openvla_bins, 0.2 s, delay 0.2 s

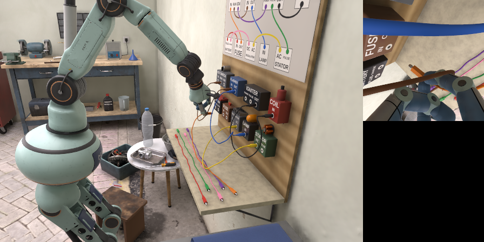R 110 -43 1156, 32 68 66, -88 47 -6, 14, tips 0 28 101, 8 5 144, -7 5 144. Base. Camera 547, 1 -93 -37

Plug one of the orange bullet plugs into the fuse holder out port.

136 133 130 130 134 132 19 128 128 128 128 128 128 128 128 128 128 128 128
